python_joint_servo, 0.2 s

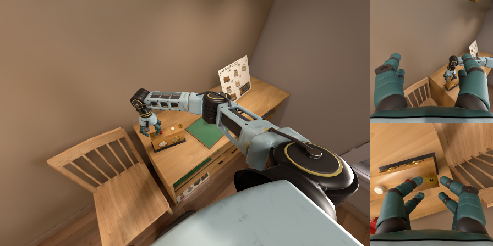R joints 73 21 -83 65 -105 84 156, 565 -121 133, 0 0 -100, 39 92 0, 30, tips 19 -23 131, 19 23 131, -19 23 131, -19 -23 131. L joints 25 55 21 141 -98 66 -75, 436 198 561, 79 -60 -14, -61 -79 -1, 112, tips 19 66 131, 19 -66 131, -19 -66 131, -19 66 131. Torso joints 775. Base. Head -33 48. Camera 119 -42 673, 55 -37 -75, -55 -83 0
right.servo_j([1.282, 0.373, -1.448, 1.141, -1.824, 1.470, 2.730])
right.gripper.move(0.030)
right.move_thumb(0.019, -0.023, 0.131)
right.move_index(0.019, 0.023, 0.131)
right.move_middle(-0.019, 0.023, 0.131)
right.move_ring(-0.019, -0.023, 0.131)
left.servo_j([0.437, 0.960, 0.358, 2.464, -1.718, 1.154, -1.310])
left.gripper.move(0.112)
left.move_thumb(0.019, 0.066, 0.131)
left.move_index(0.019, -0.066, 0.131)
left.move_middle(-0.019, -0.066, 0.131)
left.move_ring(-0.019, 0.066, 0.131)
torso.move(0.775)
base.move(0.000, 0.000, 0.000)
head.move(-0.584, 0.845)

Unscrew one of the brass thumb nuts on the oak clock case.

right.servo_j([1.281, 0.374, -1.446, 1.140, -1.825, 1.471, 2.757])
right.gripper.move(0.031)
right.move_thumb(0.019, -0.024, 0.131)
right.move_index(0.019, 0.024, 0.131)
right.move_middle(-0.019, 0.022, 0.131)
